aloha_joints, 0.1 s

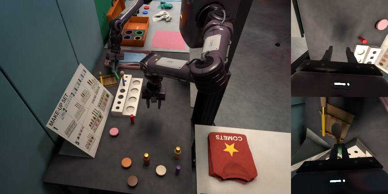R joints 60 46 -87 84 -45 -1 0, 530 -135 89, 18 45 -87, -82 -42 -39, 12. L joints 98 67 -123 127 -67 -14 42, 333 265 161, 0 0 -100, 97 -26 0, 44. Torso joints 832. Base. Camera 442 918 963, -7 -67 -74, -99 14 -3
[1.703, 1.172, -2.154, 2.220, -1.162, -0.238, 0.725, 0.40, 1.049, 0.799, -1.514, 1.474, -0.784, -0.023, -0.008, 0.11, 0.832, 0.000, 0.000, 0.000]

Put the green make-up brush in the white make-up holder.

[1.702, 1.171, -2.154, 2.219, -1.161, -0.239, 0.725, 0.40, 1.071, 0.825, -1.549, 1.570, -0.749, -0.125, -0.083, 0.08, 0.832, 0.000, 0.000, 0.000]
